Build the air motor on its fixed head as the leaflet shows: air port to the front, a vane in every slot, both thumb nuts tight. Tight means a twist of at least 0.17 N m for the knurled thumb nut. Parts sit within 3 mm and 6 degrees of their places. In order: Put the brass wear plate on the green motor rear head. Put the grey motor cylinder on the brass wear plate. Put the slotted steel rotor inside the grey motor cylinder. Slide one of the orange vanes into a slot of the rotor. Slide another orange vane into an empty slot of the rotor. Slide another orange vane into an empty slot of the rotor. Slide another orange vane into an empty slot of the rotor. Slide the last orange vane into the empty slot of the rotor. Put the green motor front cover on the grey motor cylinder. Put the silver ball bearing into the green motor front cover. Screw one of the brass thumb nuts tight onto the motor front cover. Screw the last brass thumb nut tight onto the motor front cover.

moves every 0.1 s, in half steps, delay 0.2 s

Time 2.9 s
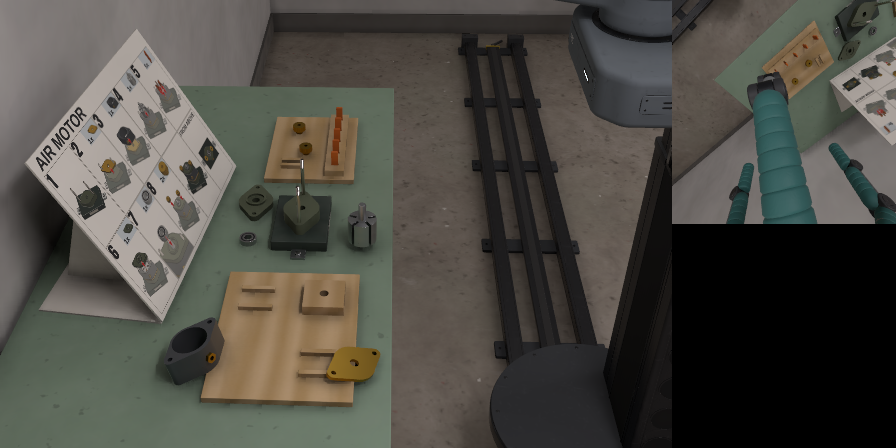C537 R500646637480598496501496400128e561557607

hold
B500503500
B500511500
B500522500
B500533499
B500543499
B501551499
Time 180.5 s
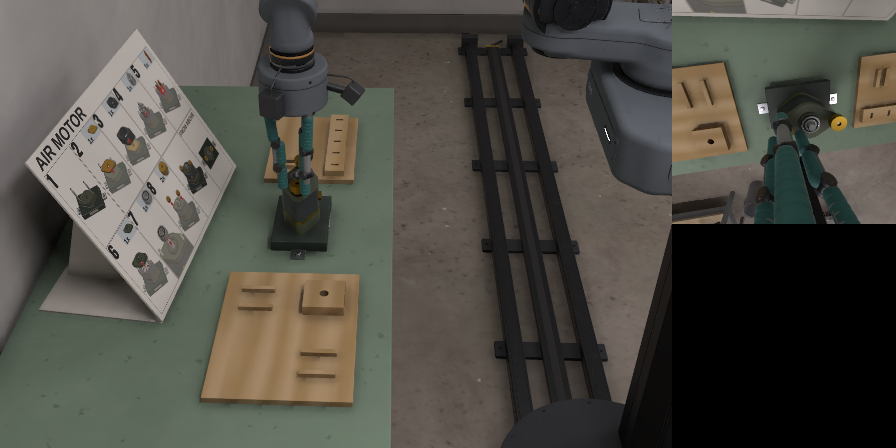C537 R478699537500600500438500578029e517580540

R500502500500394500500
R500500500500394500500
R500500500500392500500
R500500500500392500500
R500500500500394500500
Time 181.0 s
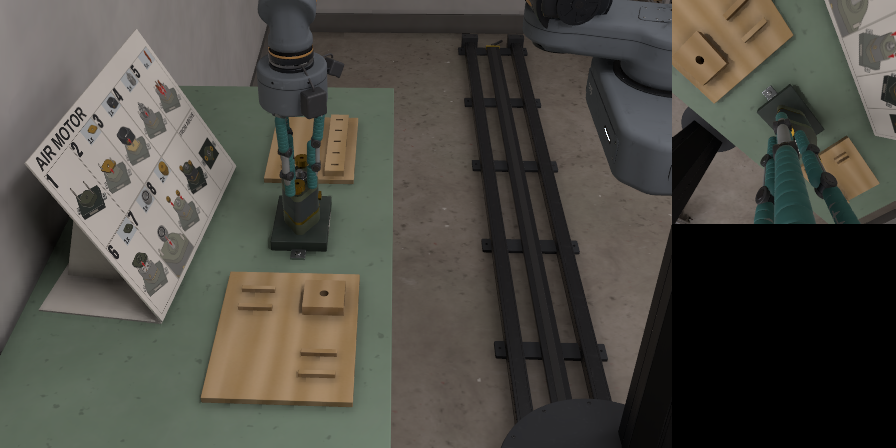C537 R478699537501600500401501488029e518581542

R500500500500402500500
R500500500500440500500
R500500500500478500500
hold
R500500500500500500487
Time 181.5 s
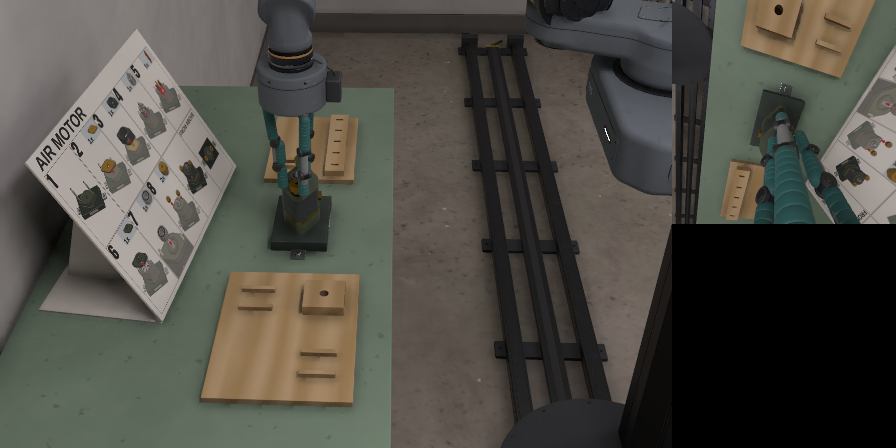C537 R478699537501600500446500416029e519582543

hold
hold
R500500500
hold
R500500500500502500493
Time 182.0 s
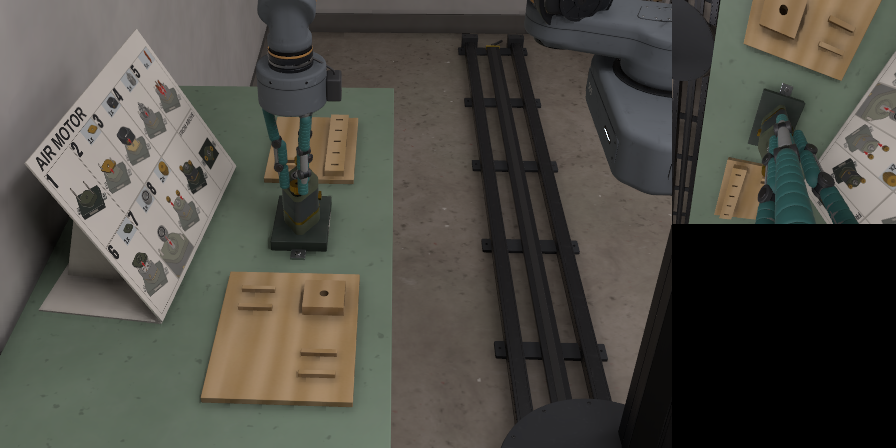C537 R478699537501600500448501415023e519582543

hold
R500500500500500500500
hold
hold
R500500500500546500500
R500500500500590500500
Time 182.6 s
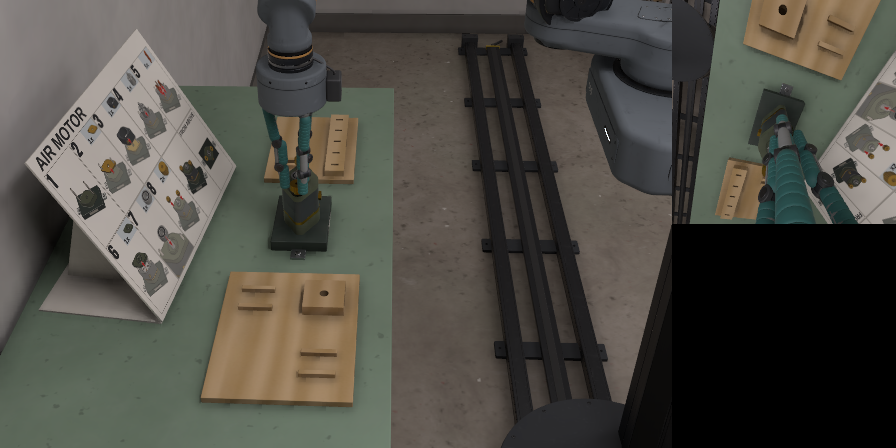C537 R478699537501600500447501415022e518582543

R500500500500606500500
R500500500500608500500
R500500500500606500500
R500500500500606500500
R500500500500606500500
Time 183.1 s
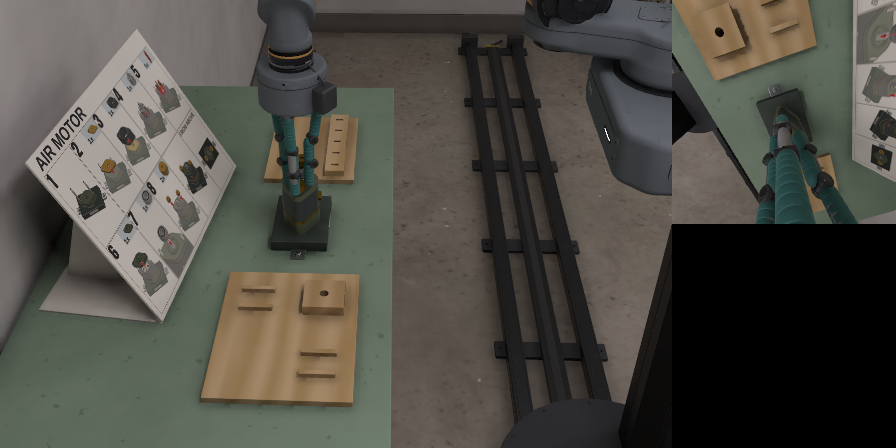C537 R478699537501600500404501474022e518581542

R500500500500608500500
R500500500500608500500
R500500500500606500500
R500500500500606500500
R500500500500606500500
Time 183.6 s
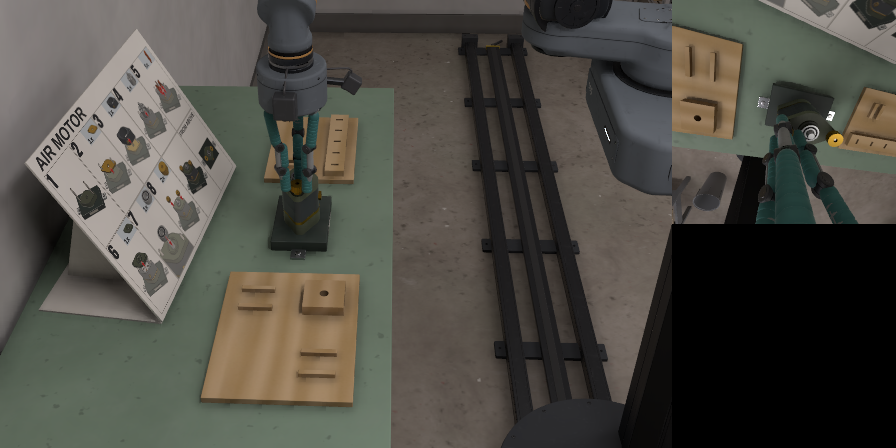C537 R478699537501600500427500569022e517581540

R500500500500608500500
R500500500500604500500
R500500500500576500500
R500500500500548500500
R500500500500538500500
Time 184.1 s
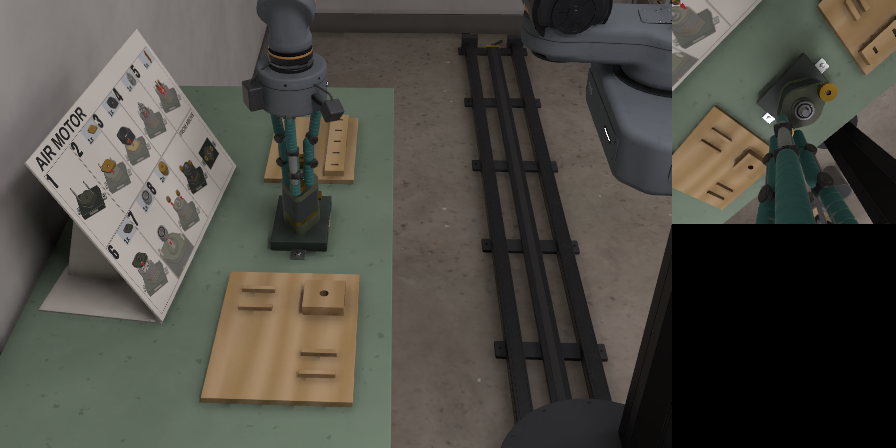C537 R478699537501600500520500598022e517580538

R500500500500536500500
R500498500500534500500
R500498500500540500500
R500498500500566500500
R500498500500592500500
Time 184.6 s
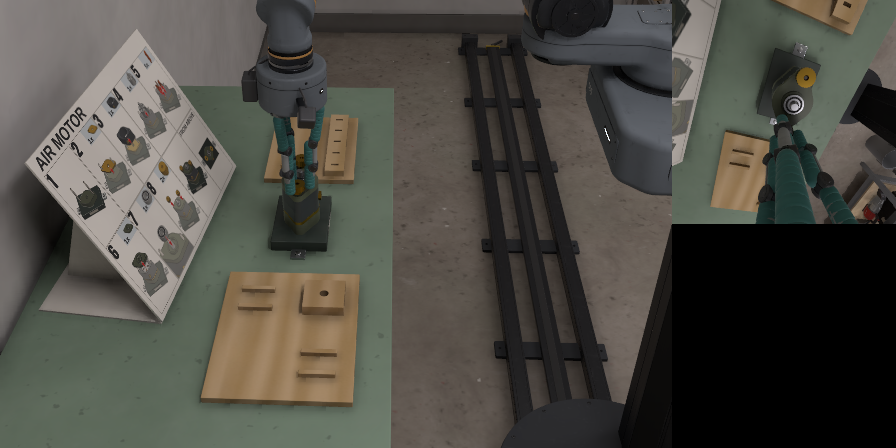C537 R478699537501600500556500583022e517580537

R500498500500604500500
R500498500500608500500
R500498500500608500500
R500498500500606500500
R500498500500606500500
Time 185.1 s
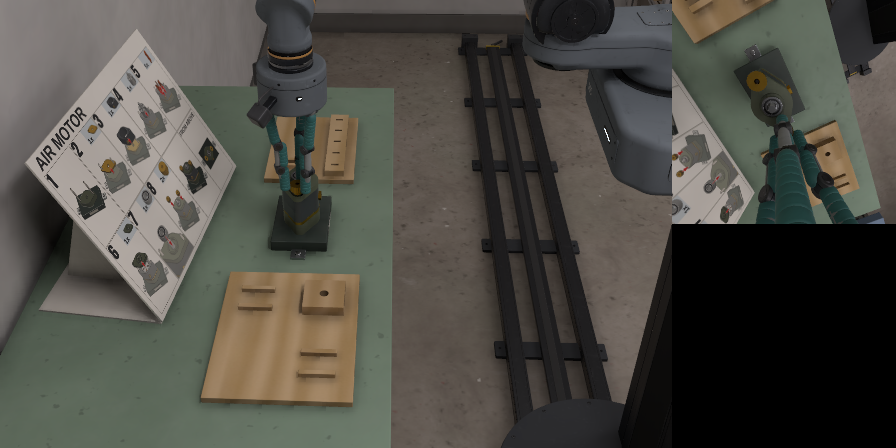C537 R478699537501600500599499513022e516580536

R500498500500608500500
R500498500500606500500
R500498500500608500500
R500498500500608500500
R500498500500598500500
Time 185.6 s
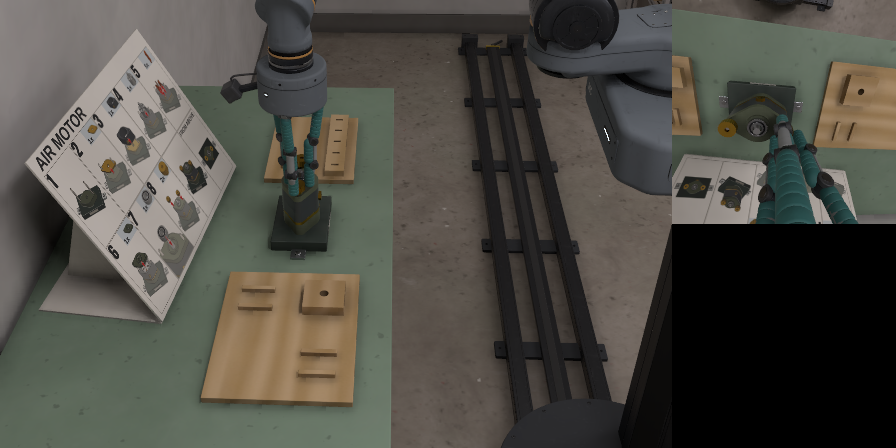C537 R478699537501600500563499423022e517580533

R500498500500562500500
hold
hold
hold
hold
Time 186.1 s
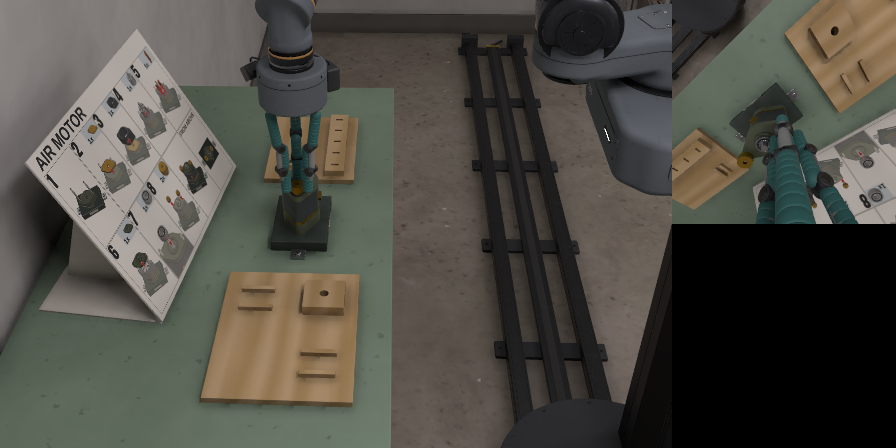C537 R478699537501600500500500400022e517581532

hold
R500496500
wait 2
R500496500500456500514
R500496500500412500507
R500496500500396500500
R500496500500396500500
R500496500500394500500
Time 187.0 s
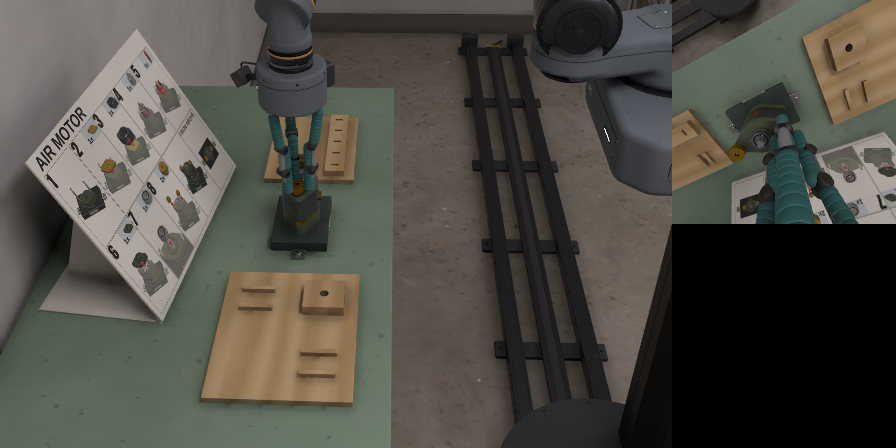C537 R478699537501600500533500406022e517581532

R500496500500396500500
R502498501500394500500
R502502501500396500500
R500502500500396500500
R501500498498394499500
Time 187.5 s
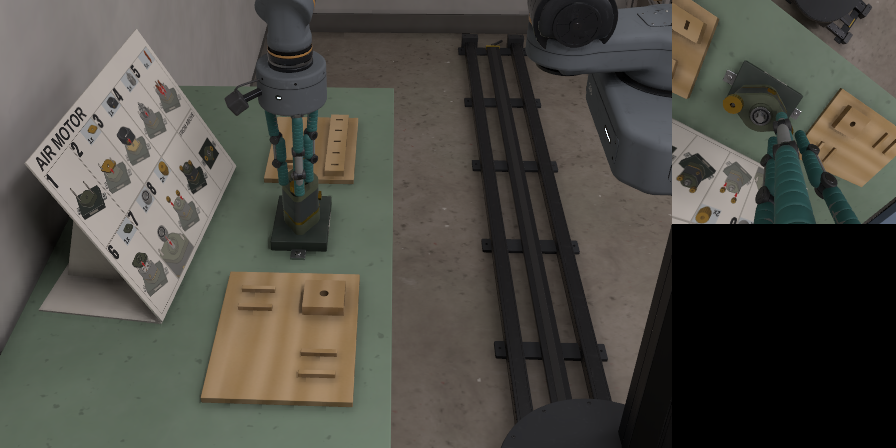C537 R478698537501600501597499477029e517580534

R501500498498396499500
R500500500500396500500
R500500500500394500500
R500500500498396499500
R500500500498396499500
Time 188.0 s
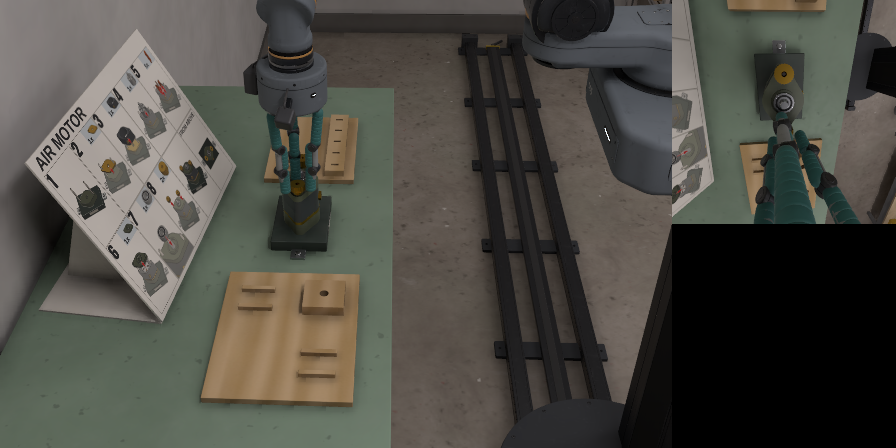C537 R478699537500600501572499569029e517580536

R500500500500394500500
R500500500500396500500
R500500500500396500500
R500500500500394500500
R502500501500394500500
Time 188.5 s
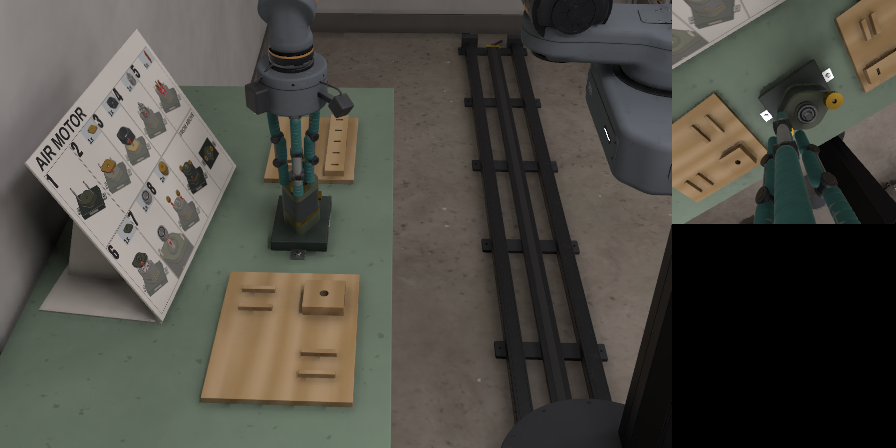C537 R478699537500600500481500598029e517580538

R500500500500394497500
R500500500501396498500
R498500499500396500500
R500500500500396500500
R500500500500396500500
